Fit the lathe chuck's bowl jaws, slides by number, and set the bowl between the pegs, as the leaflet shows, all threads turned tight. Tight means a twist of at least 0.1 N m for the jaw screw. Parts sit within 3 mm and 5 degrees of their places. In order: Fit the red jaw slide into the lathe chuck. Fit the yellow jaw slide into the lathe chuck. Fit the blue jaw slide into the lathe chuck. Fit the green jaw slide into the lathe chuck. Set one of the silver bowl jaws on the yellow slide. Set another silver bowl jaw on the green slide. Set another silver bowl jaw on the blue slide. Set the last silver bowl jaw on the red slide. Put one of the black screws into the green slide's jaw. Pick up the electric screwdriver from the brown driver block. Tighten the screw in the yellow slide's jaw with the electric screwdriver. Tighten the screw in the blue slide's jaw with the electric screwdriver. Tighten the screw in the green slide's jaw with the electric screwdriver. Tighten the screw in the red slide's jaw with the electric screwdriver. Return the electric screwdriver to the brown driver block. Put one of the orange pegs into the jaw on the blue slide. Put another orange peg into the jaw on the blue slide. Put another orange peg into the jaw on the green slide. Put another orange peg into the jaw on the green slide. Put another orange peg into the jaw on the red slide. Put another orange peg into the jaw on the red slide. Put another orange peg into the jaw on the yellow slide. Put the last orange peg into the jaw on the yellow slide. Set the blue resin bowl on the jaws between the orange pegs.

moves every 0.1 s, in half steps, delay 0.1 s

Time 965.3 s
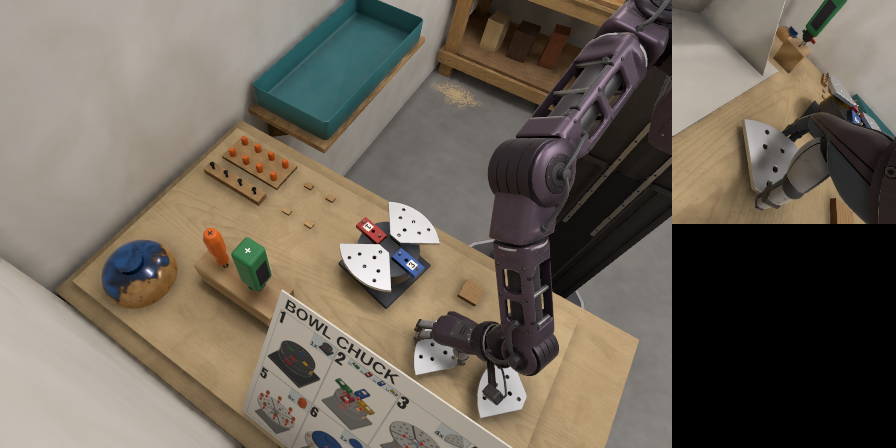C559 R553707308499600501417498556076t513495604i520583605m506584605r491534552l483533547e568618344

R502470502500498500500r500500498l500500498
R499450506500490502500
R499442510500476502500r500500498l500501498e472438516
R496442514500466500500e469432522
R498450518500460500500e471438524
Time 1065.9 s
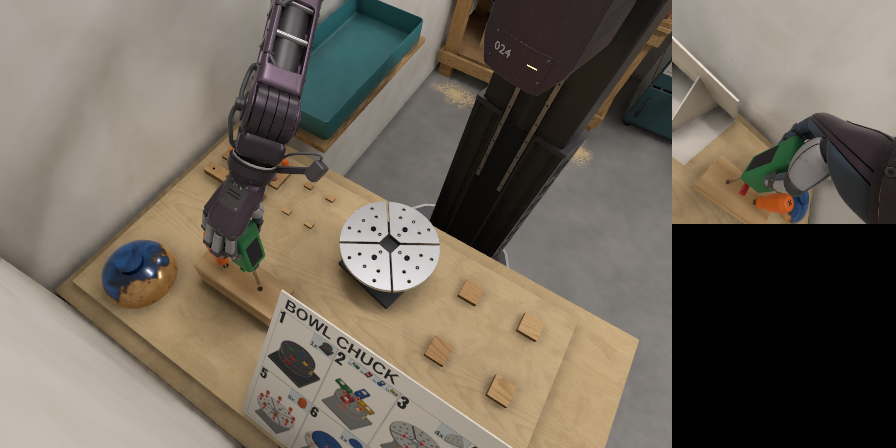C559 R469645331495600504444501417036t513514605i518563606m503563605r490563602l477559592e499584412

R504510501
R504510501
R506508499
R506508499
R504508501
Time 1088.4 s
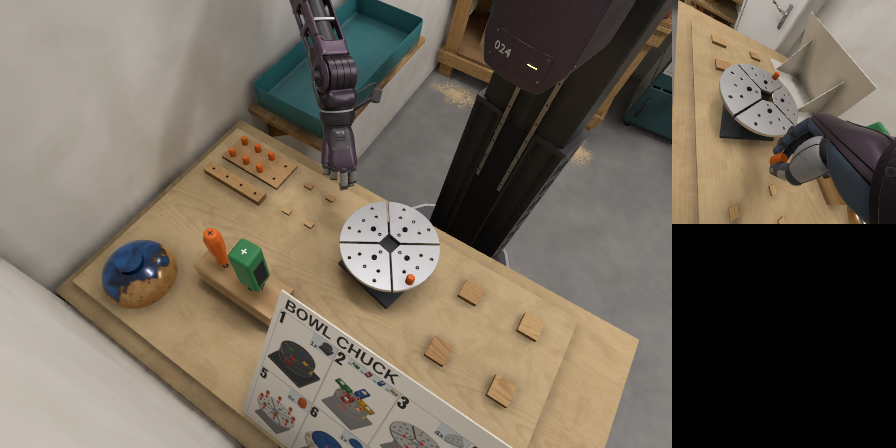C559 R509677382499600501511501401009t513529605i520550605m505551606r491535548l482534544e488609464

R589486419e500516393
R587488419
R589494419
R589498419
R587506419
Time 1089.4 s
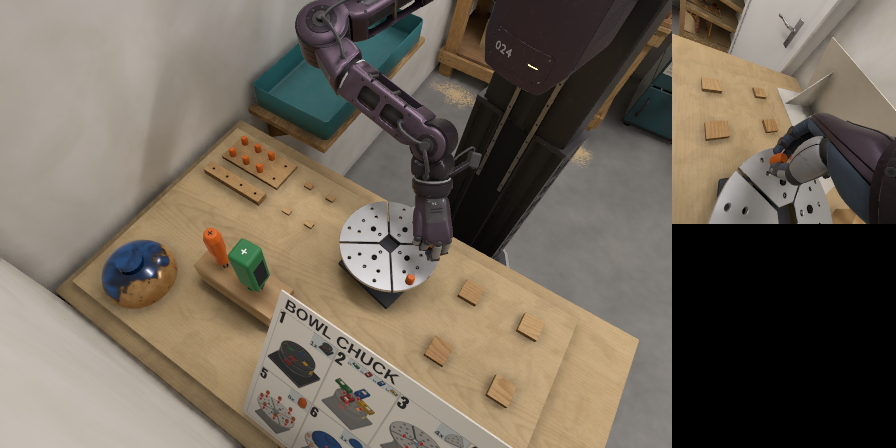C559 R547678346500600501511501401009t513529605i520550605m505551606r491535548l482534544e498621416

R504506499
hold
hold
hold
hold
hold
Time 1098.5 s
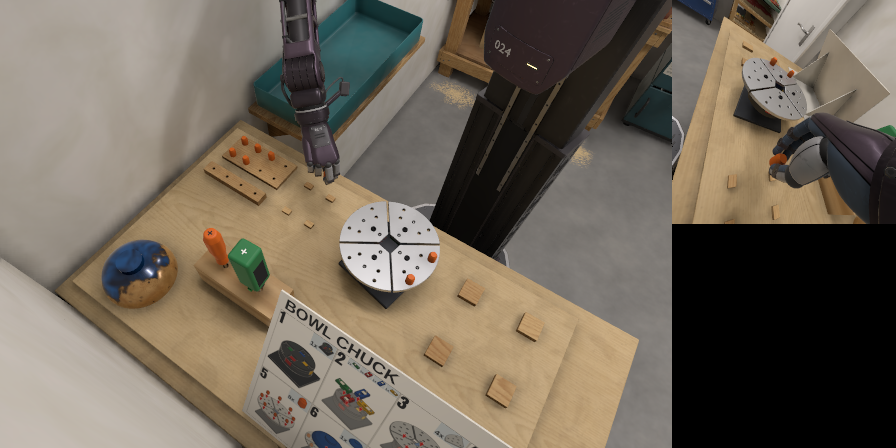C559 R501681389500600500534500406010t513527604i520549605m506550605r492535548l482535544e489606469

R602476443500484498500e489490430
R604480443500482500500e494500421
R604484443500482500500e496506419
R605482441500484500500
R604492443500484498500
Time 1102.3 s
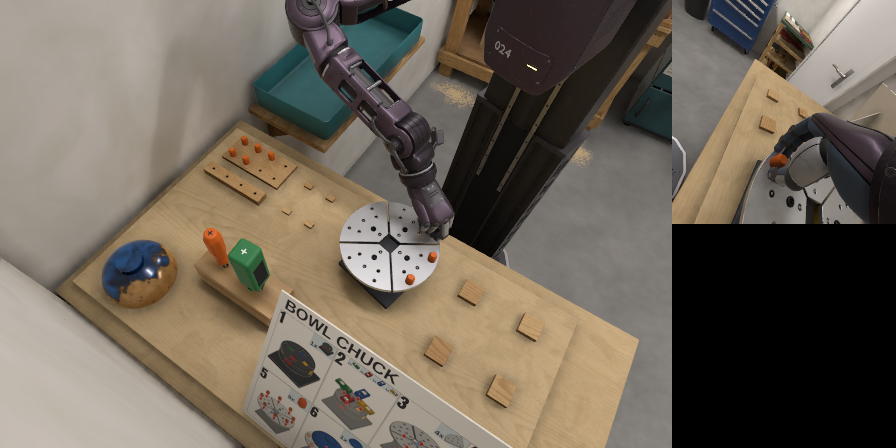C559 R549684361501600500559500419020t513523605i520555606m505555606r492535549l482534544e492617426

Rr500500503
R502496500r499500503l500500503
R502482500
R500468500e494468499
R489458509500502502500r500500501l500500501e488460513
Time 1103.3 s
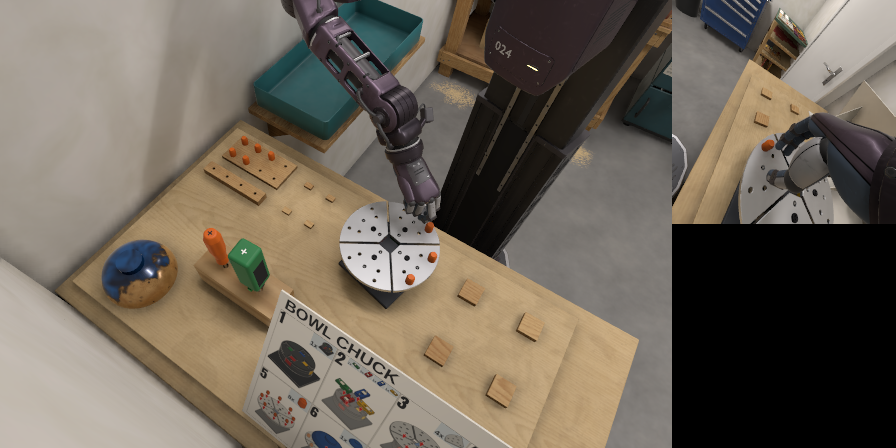C559 R542675367500600500555500417027t512520604i520559606m505560605r491534555l482533550e488608437

R409512567502516500500
R409514565502516502500e502482593
R411518565502516502500e506484590
R409520567500516500500e511486586
R409522567500518500500
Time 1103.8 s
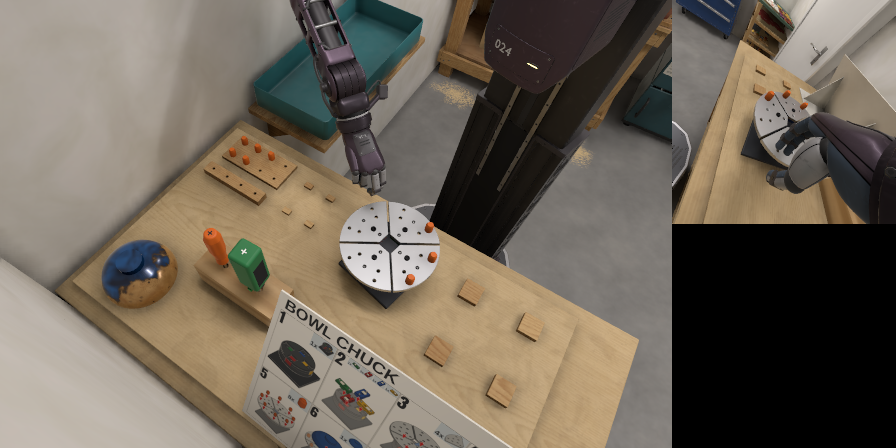C559 R517678385500600500542500409028t512519604i520559606m505560605r491534555l482533550e487604461

R409522565500516500500
R409524565502516502500
R411526565502516502500
R409528565502516502500
R409530565500516500500
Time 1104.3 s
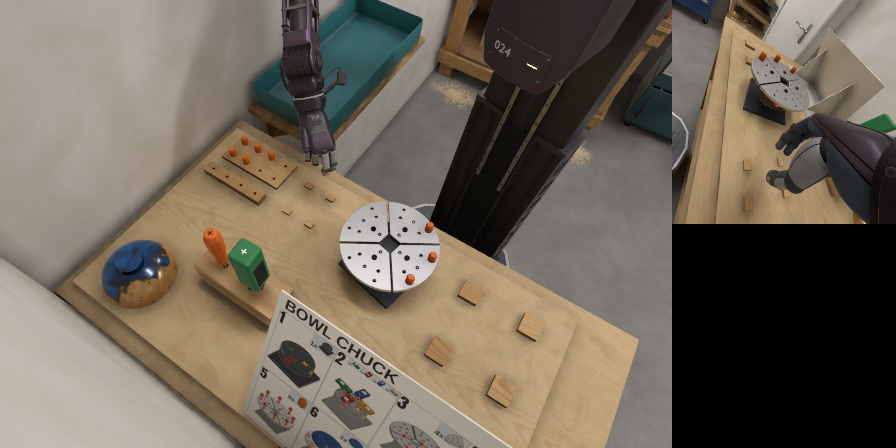C559 R495683401500600500529500404028t512519604i520559606m505560605r491534555l482533550e491605479

R409532565500516500500
R411534565500516502500
R415536562502514502500
R424538555502514502500e502518498
R444534539500510502500
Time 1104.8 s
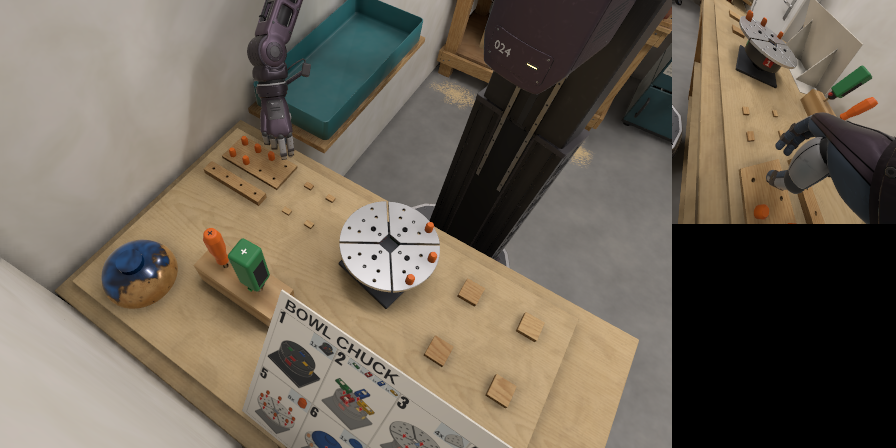C559 R475691416500600500517500402028t512519604i520559606m505560605r491534555l482533550e495611486

R465528524500506502500
R484518512
R493508505
R500502500
hold
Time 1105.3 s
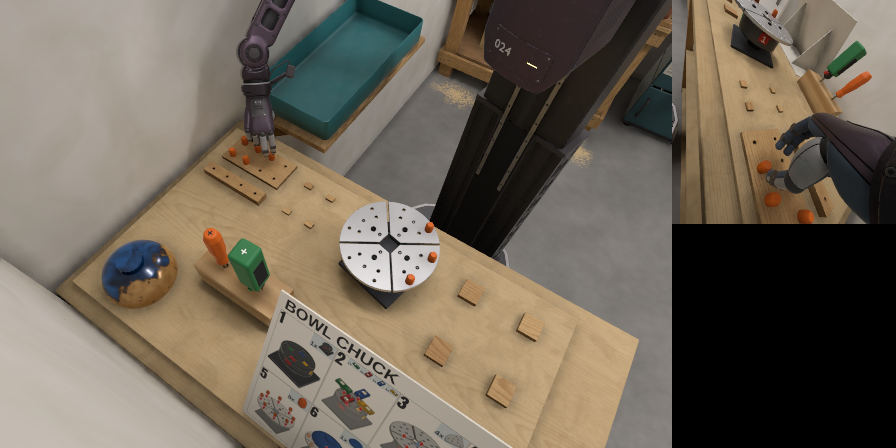C559 R464698423500600500511500401028t512519604i520559606m505560605r491534555l482533550e495614484

hold
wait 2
R504512499500502500500
R504524499
R504534499
R502530500500502500500t500506500i500494500m500496500
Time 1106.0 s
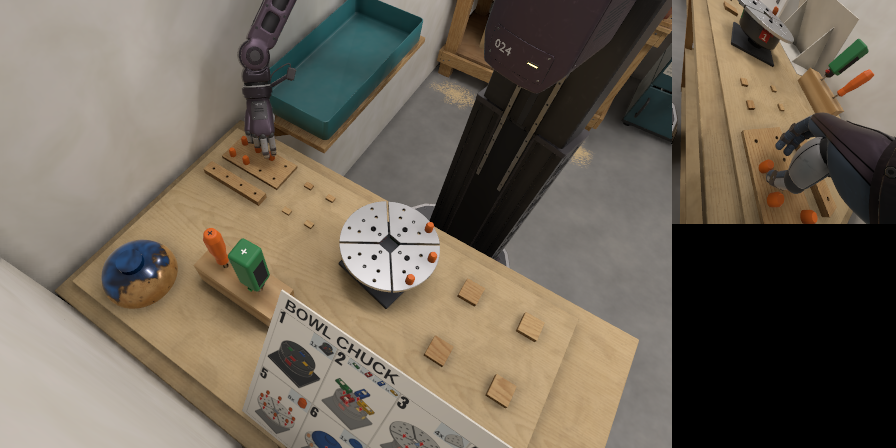C559 R464700423500600500511500401028t512519604i520559606m505560605r491534555l482533550e495615484

R502528500
R502522500t500505500i500494500m500496500
R502514498t500504500i500493499m500496500
Rt500504500i500494500m500496500
Rt500504500i500494500m500496500
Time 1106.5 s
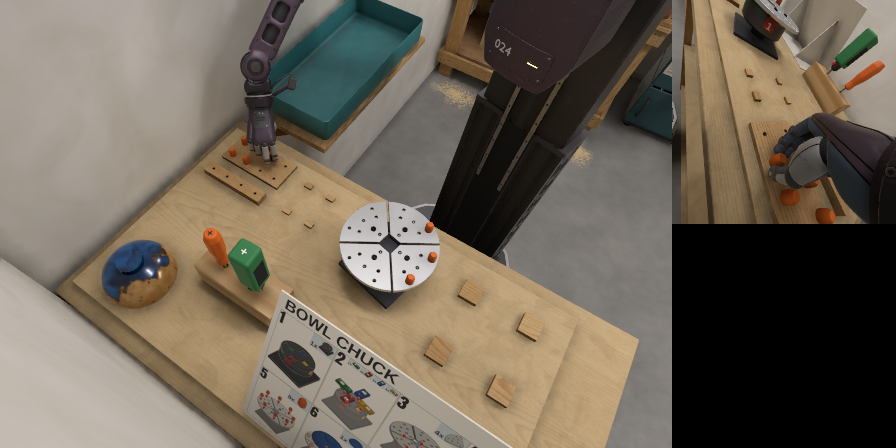C559 R464706423500600500510500401016t513525605i520551606m505555605r491534555l482533550e495619481

Rt500499500i499500500m500496500
Rt500499500m500496500
Ri500501499m500495500
Rt501507499i500495499m500500499
Rt501509498i500494499m500500499r500500498l501500498
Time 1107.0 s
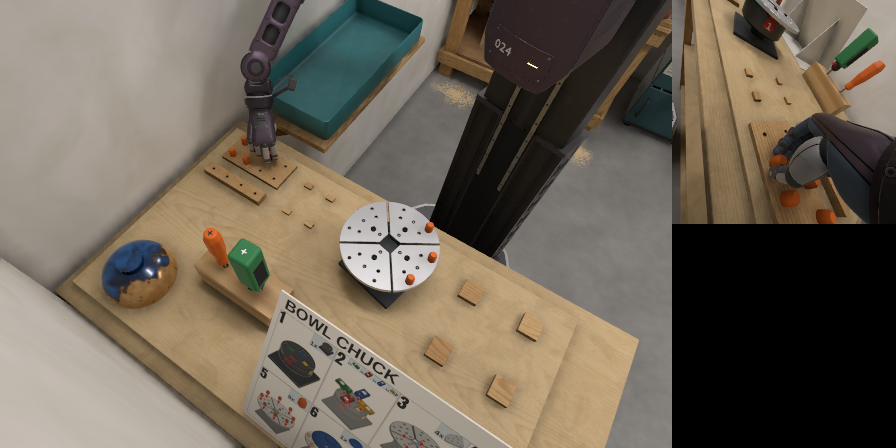C559 R464706423500600500510500400012t512525605i520550605m505550606r491534555l482533550e495619481

hold
Rt500506498m500498499r500500497
Rm500497499l500500498
R502490500r500500498
R502478498
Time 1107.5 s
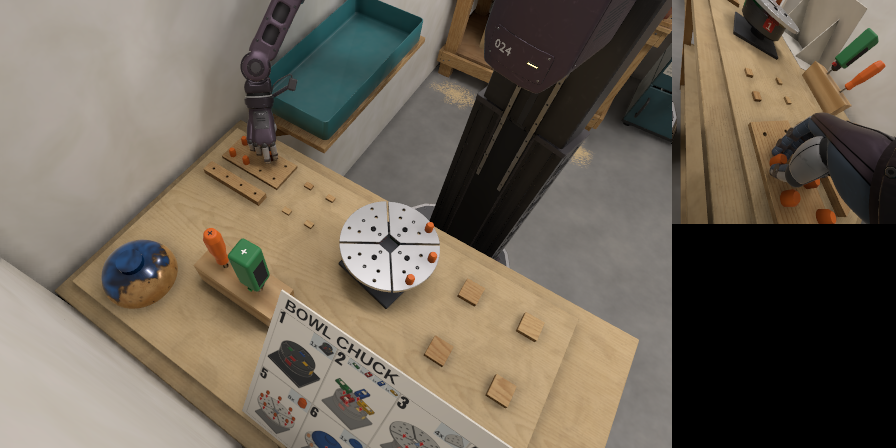C559 R464706423500600500510500400010t512527604i521548606m505551605r491534552l482533548e495619481

R515462490500496500500
R535452476500492500500t502506499m500498499r500501499l500501499
R562448460500488500500e496458512
R580446446500484500500
R593448439500482500500t502507498
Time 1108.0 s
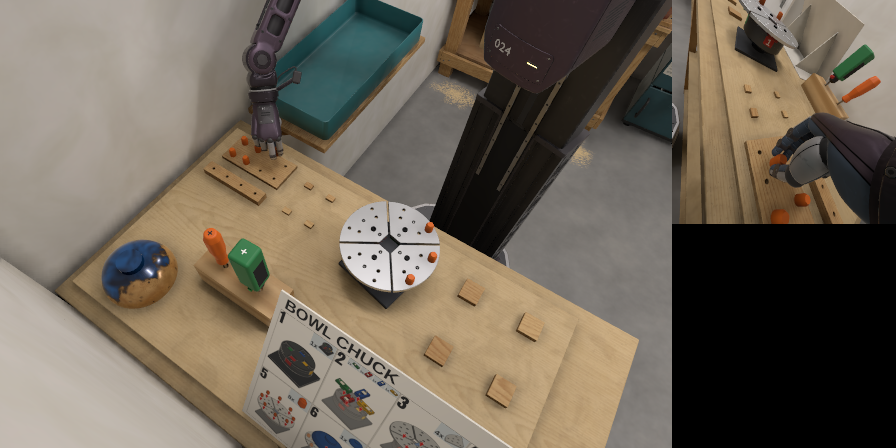C559 R468699421500600500513500401010t512527605i521548606m505551605r491534551l482534546e495614484

R595450436500480498500t502508498i498495498m500497499r500501499l501500499
R599454434500480498500t502509497
R599456434500480498500r500501498l500500499
R599460434500480500500t501506498m500498499r500500499
R602460433500480500500
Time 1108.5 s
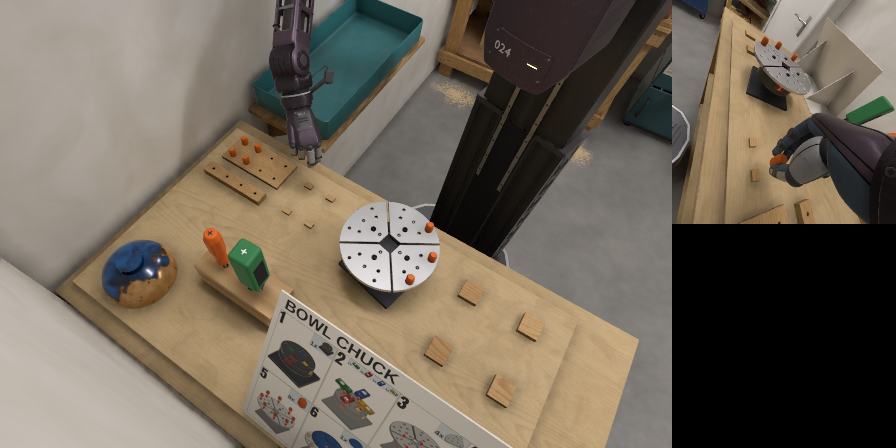C559 R489688406500600500528500404009t513527605i520548606m505550605r492535550l482534545e492606480

R602464433500480500500t501506499i499495499r500500501
R604466431500480498500
R602472431500480498500
R602476433500480498500
R602482433500480500500
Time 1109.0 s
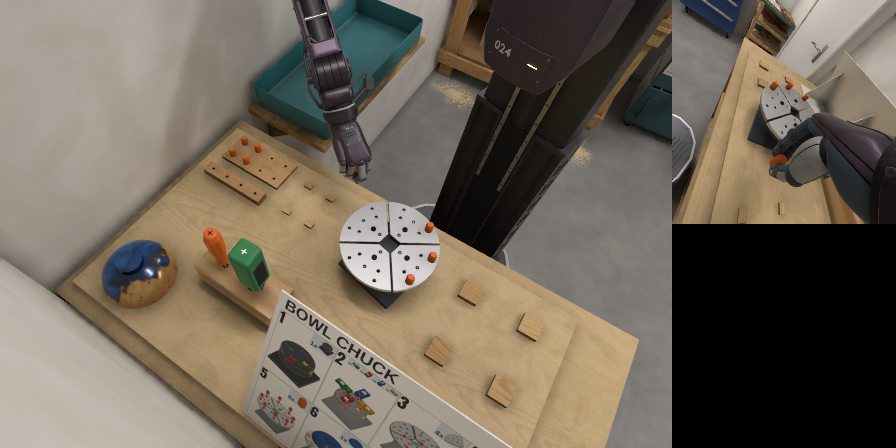C559 R515678388500600500546500411010t512527605i520548606m505550605r492535550l482534545e487604464

R601492435500480500500
R584506446500484500500
R557518463498490500500
R529520482498494500500
R513516494
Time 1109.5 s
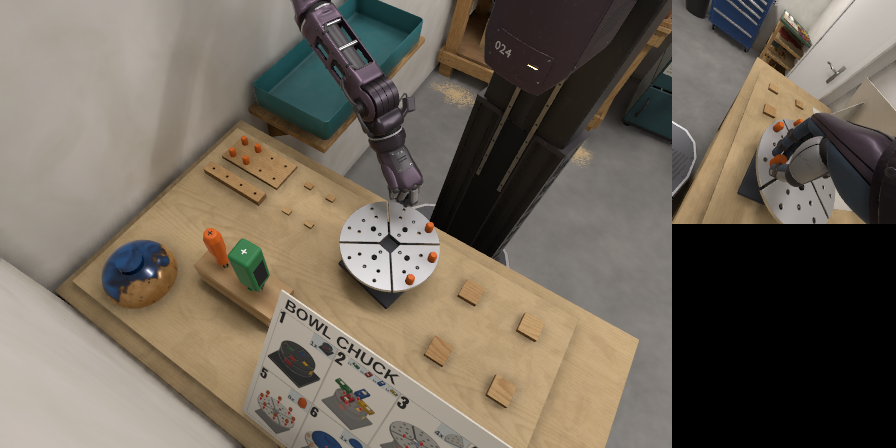C559 R536678374500600501558501418010t512527605i520548606m505550605r492535550l482534545e487608443

R506506497
hold
Rm500499500l501500501
hold
R502500500
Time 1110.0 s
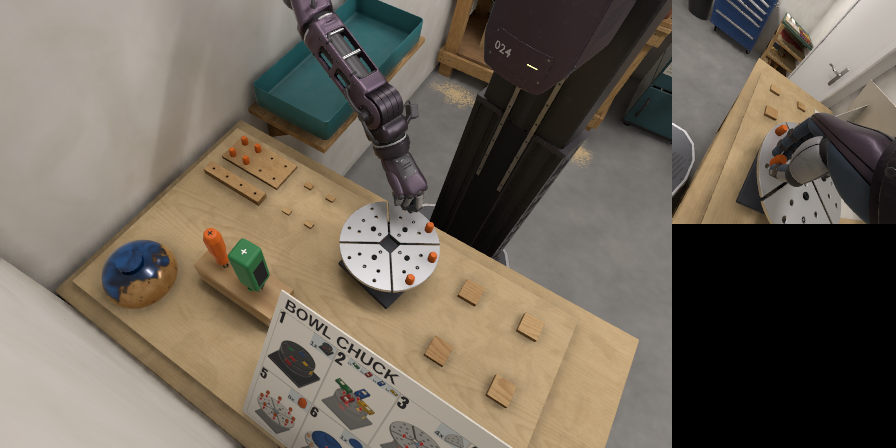C559 R537680373500600500559500419010t512527605i520548606m505550605r492535550l482534545e487610441

hold
hold
hold
R504506501
R506512501
R506518501
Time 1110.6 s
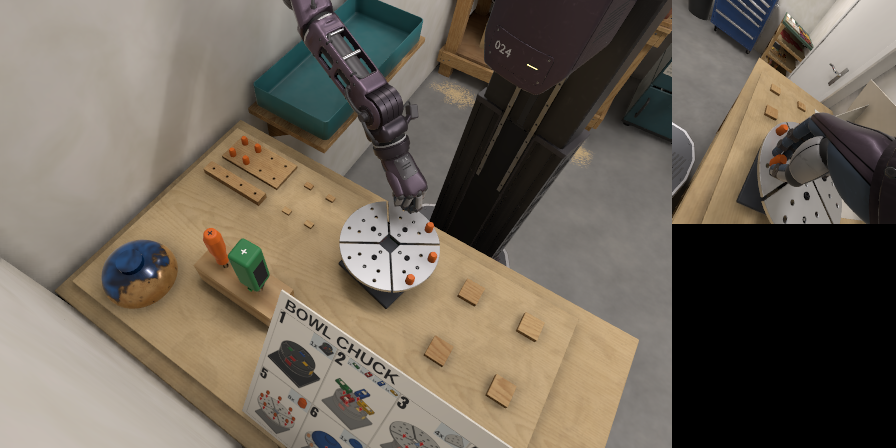C559 R538680373500600500559500419010t512527605i520548606m505551605r492535550l482534545e487610441

R504518501
hold
hold
R502500498
hold
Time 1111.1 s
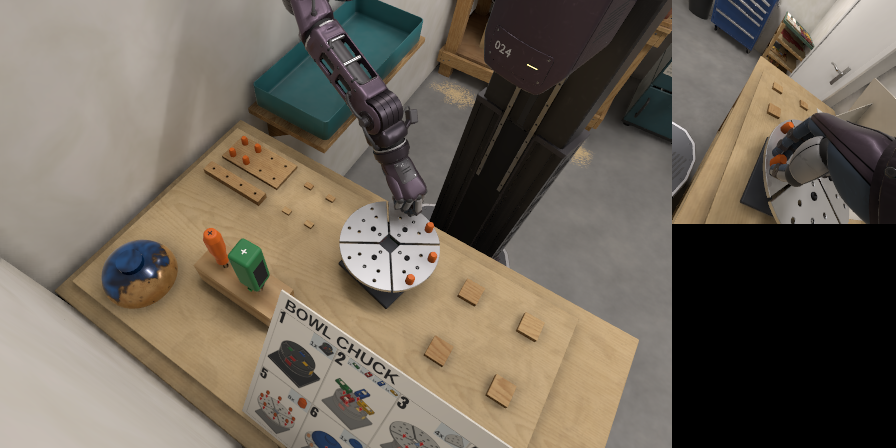C559 R538683373500600500559500419010t512527605i520548606m505551605r492535550l482534545e488613441

hold
hold
R502502500
R502504500t501504499i500497499
R502506500t500501500i500499500m500499500
Rt500499500i500501500m500501500
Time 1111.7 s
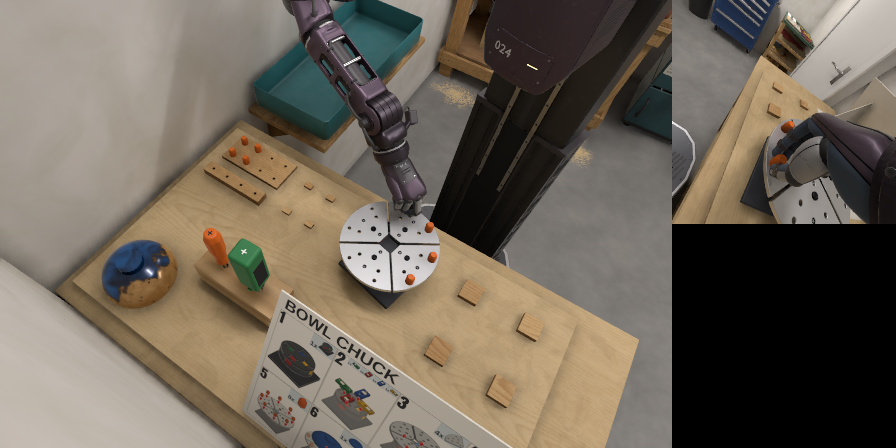C559 R538684373500600500559500419010t512527605i520548606m505551605r492535550l482534545e488613440

Rt500497500i500503500m500503500
Rt500495500i500505500m500506500
Ri499509499m500506500r500499502l500500501
Rt501499500i499506499m500502500r500498503l500499503
Rr500499504l500499503
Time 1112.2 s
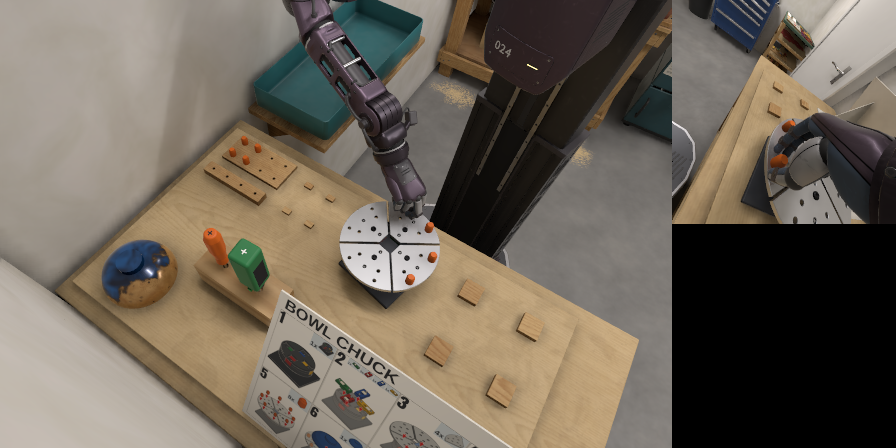C559 R538684373500600500559500419020t512522605i520553606m505556605r492535551l482534546e488613440

Ri501500500r500499502
Rr500500502l500500501
R502496498l500500501
R502482498e499482496
R500466500r500500501
R485456510500506500500
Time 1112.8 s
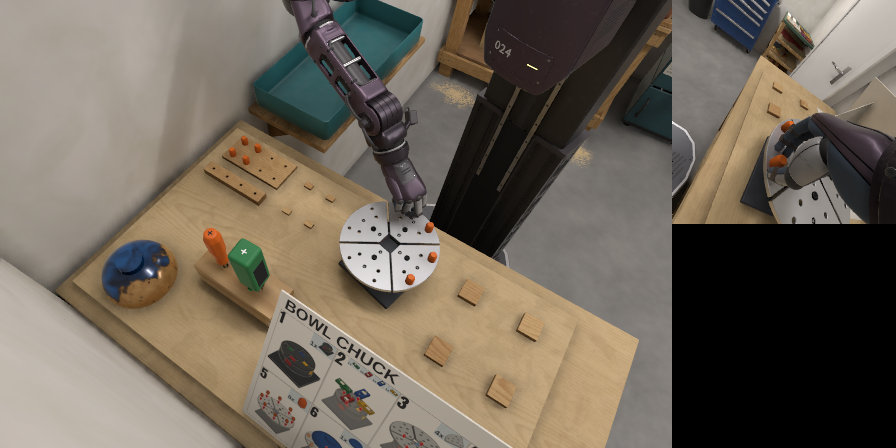C559 R538683373500600500559500419021t513523605i520556605m505556605r492534555l482533549e488612440

R463458519500514500500t500496500i500504500m500504500
R431470535500524500500
R409486549502532500500
R394500555502536500500
R394508557500538500500e510488596
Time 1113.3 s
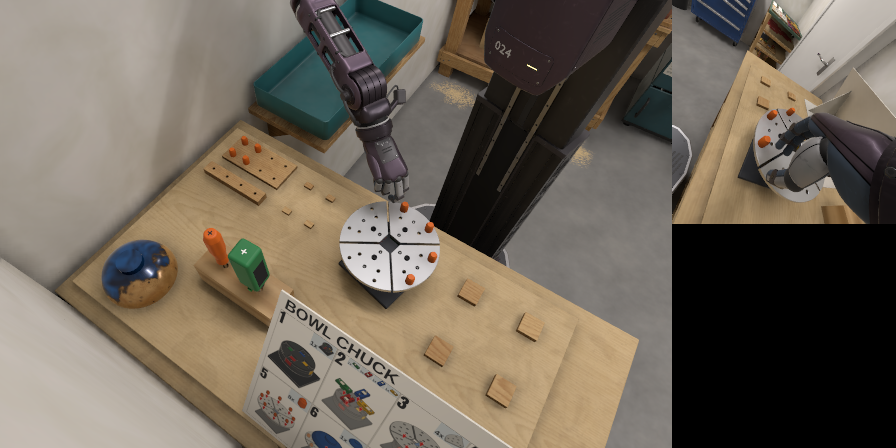C559 R526675379500600500547500412028t513519605i520560605m505560605r492534556l482533549e486605453

R394516555500536500500e513490588
R394518555500536500500
R394522553502536500500
R396522555502536502500
R396526555502536502500
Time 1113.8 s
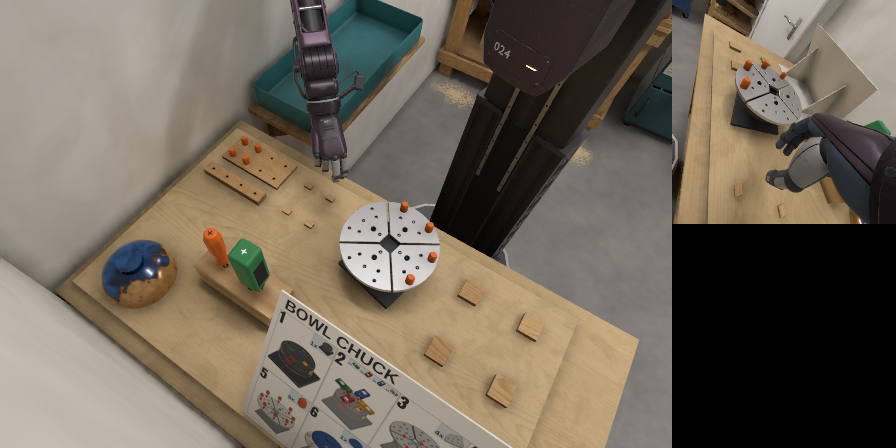C559 R500679393501600500519500402029t513519605i520560605m505560605r492534556l482533549e490604474

R396528553500536502500
R396530553500536500500e511504526
R396532553500536500500
R396534553500536502500
R398536551502536502500
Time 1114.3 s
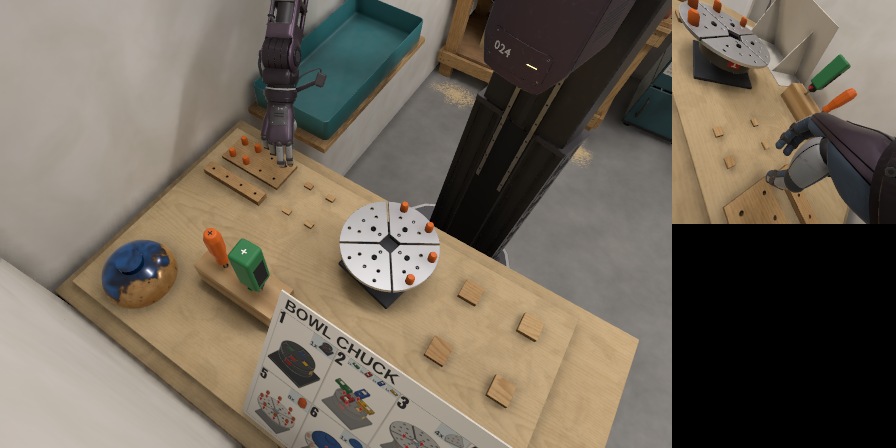C559 R474686407501600500488500401029t513519605i520560605m505560605r492534556l482533549e493606482

R400540552502534502500
R409540547500532500500
R433538536500524502500
R459530521500516502500
R481518508
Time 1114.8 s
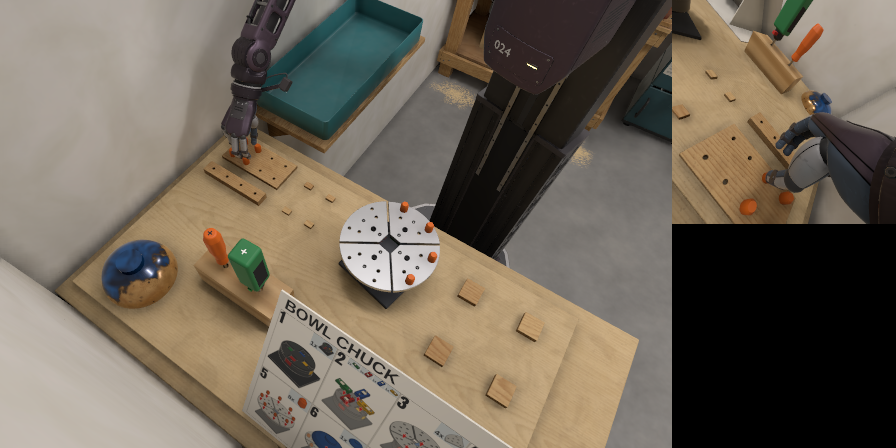C559 R452695419501600500462500407029t513519605i520560605m505560605r492534556l482533549e493612482

R492508503
hold
hold
R504498499500502500500
hold
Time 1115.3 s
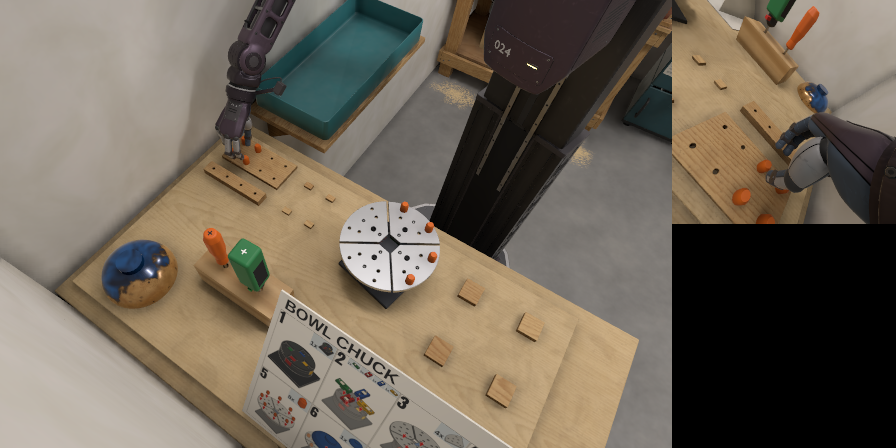C559 R449698420500600500460500408029t513519605i520560605m505560605r492534556l482533549e493615480

hold
hold
R502512498502498500500
R504526499
R504534497
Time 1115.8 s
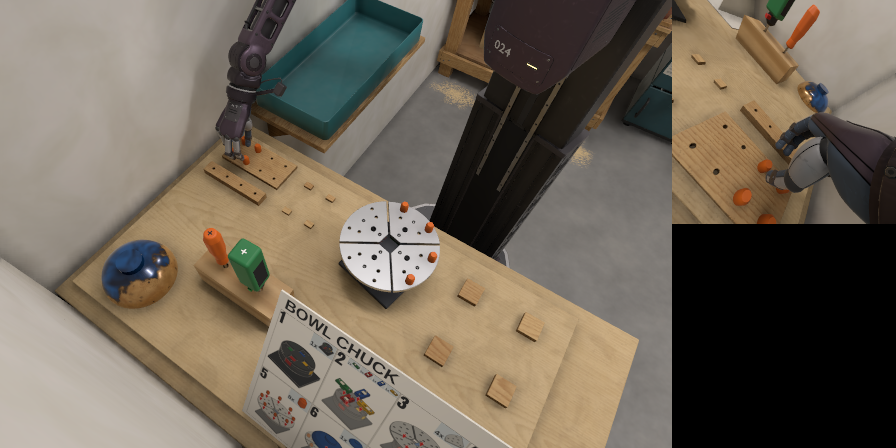C559 R449698420500600500459500409029t513519605i520560605m505560605r492534556l482533549e493615480

R503530496t500508500i500494500m500495500
R502526498
R504522501t500507500i499494500m500495500
R504514501t500507500i499494500m500495500
Rt500506500i500494500m500495500
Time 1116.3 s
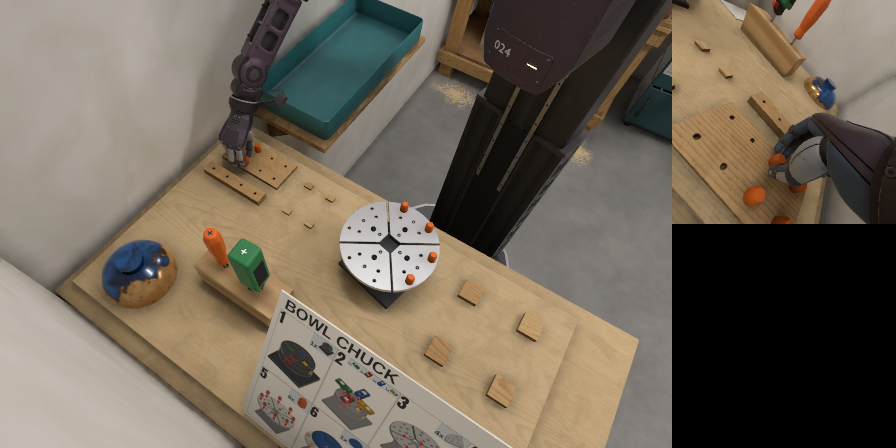C559 R449706420501600500460501408015t513527605i520553606m505555605r492534556l482533549e493620478

R502498498i500494500m500495500
Rt500504498i500498499m500499499
Rt501509496i499497498m500497498r500500499
Rt501511496i499496498r500500497l501500498
hold
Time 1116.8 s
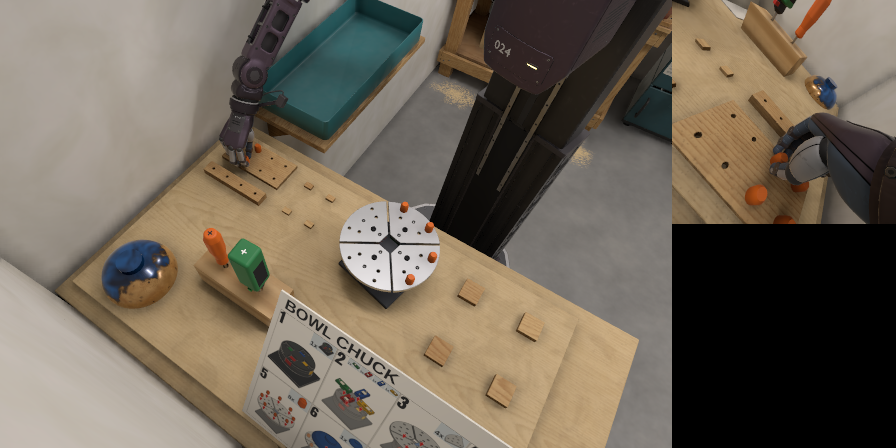C559 R449707420501600500460501408010t513529605i520551605m505552605r492534555l482533549e493621477

R502498498t501509498
Rr500500498l500500498
hold
hold
R502484498m500496498r500500498l500501498
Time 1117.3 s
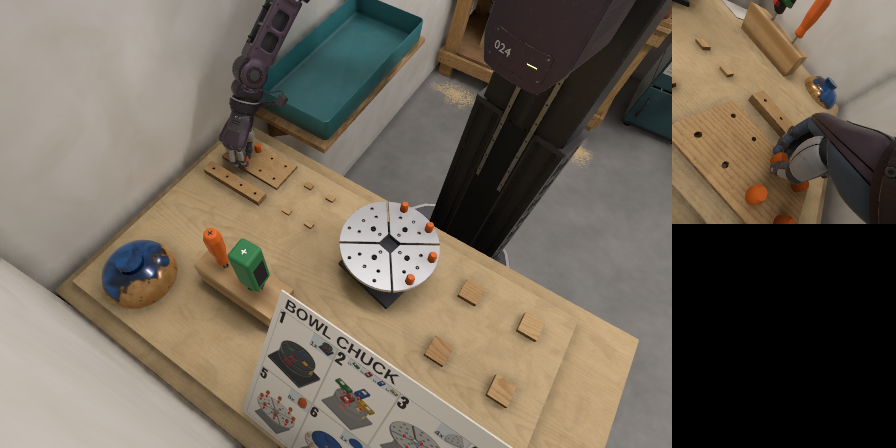C559 R449707420500600500460501408010t513529605i520551605m505552605r492534552l482533546e493621477

R507470495e497472508
R524454483500496502500e493456509
R546450470500490500500r500501499l500501499e491444505
R570448457500486500500e495446509
R586446447500482500500e497458508
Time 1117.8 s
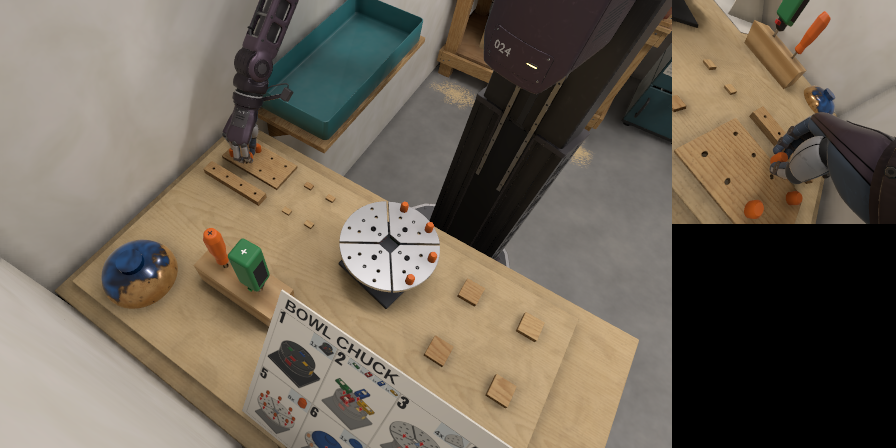C559 R454698416500600500463500407009t513530605i520551605m505552605r492534549l482534544e492613479

R597448440500482500500e502478512
R599450438500480500500m500496499r500501499e501486506
R599456440500482500500
R599458438500480500500
R599460438500480498500
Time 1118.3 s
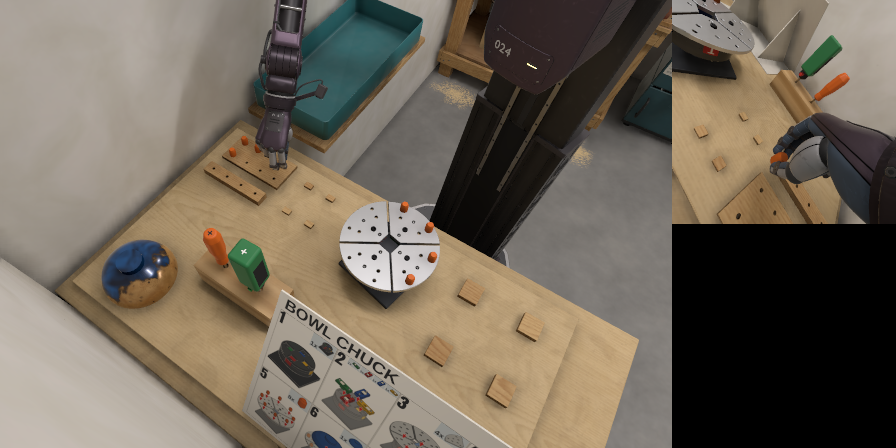C559 R474688404499600500477500403009t513530605i520551605m505552605r492535548l482535544e492607480

R599464436498480498500
R599466436498480498500
R601470437500480500500
R601472437500480500500e484502435
R603476435500478500500
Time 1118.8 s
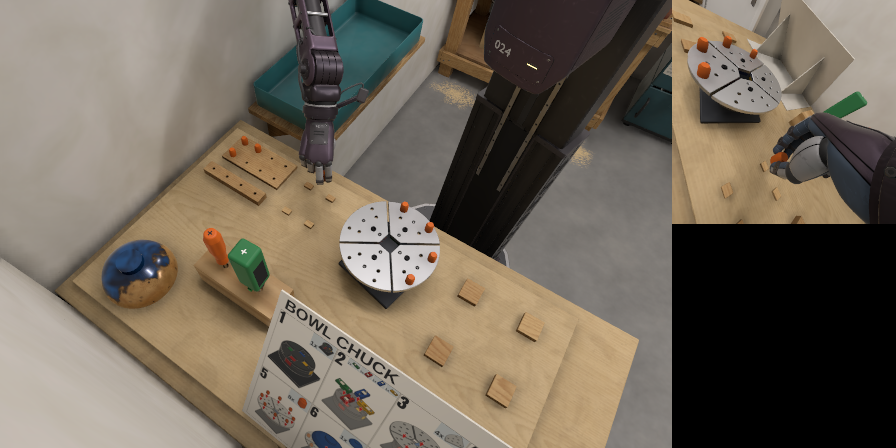C559 R499678387500600500495500400009t513530605i520551605m505552605r492535548l482535544e489608472

R601486437500478500500
R594500442500480500500
R570512457498486500500
R542520475
R517518490
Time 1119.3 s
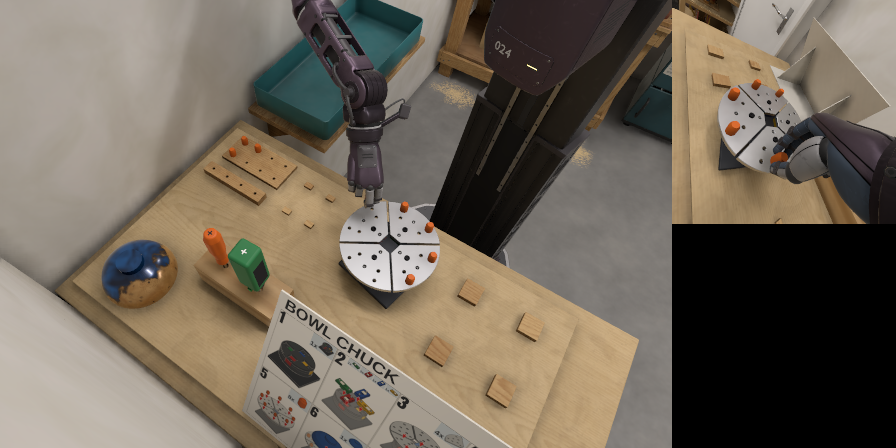C559 R520678374499600500510500400009t513530605i520551605m505552605r492535548l482535544e487612454

R508512497500498500500
hold
hold
hold
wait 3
R502506502
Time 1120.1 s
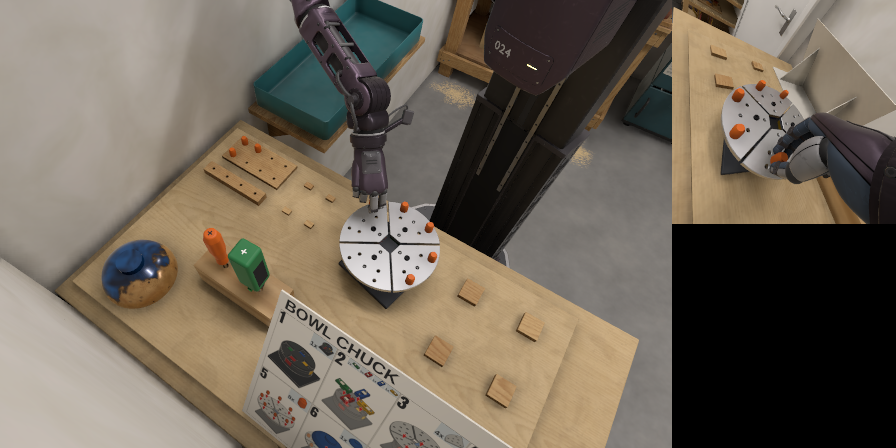C559 R521680373500600499511499401009t513530605i520551605m505552605r492535548l482535544e487614452

R503514504
R503518504
R502518502
hold
hold
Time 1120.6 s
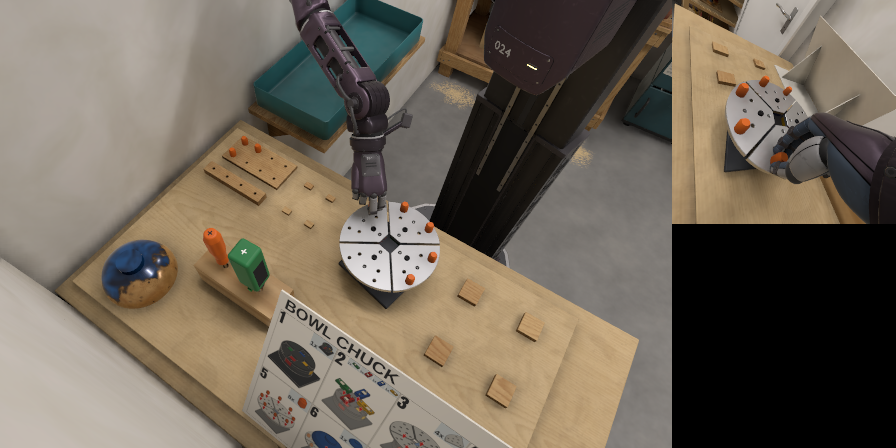C559 R521683374500600499511500401009t513530605i520551605m505552605r492535548l482535544e488616452

R502500498
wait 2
R502502498t502509497i499495498
R502506498t502506498i499496499m500497499
Rt500502500i500499500m500499500
R502502500t499499500i500501500m500501500
